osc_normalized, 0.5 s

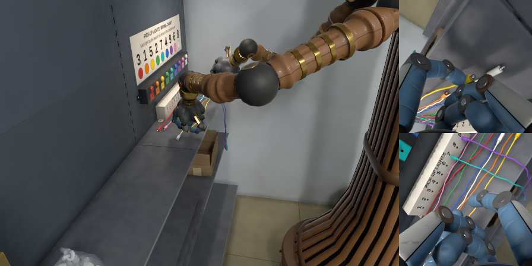R 709 -211 1142, 65 -33 -68, -66 19 -72, 0, tips 0 26 138, 20 0 179, 0 -22 90, -20 0 179. L 757 83 1017, 16 -32 -93, 12 94 -30, 0, tips 0 -28 138, 13 0 158, 0 22 90, -14 0 159. Base. Camera 399 1190 1641, 24 -84 -48, -97 -24 -5

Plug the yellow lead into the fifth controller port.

[0.003, 0.162, -0.010, -0.015, -0.011, 0.056, 1.00, 0.000, 0.000, 0.000, 0.000, 0.000, 0.000, 0.000, 0.001, -0.006, 0.000, 0.000, 0.000, 0.104, 0.327, 0.024, -0.035, -0.008, -0.410, 1.00, 0.000, 0.000, 0.000, 0.000, 0.000, 0.000, 0.000, 0.000, 0.000, 0.000, 0.000, 0.000, 0.000, 0.000, 0.000]
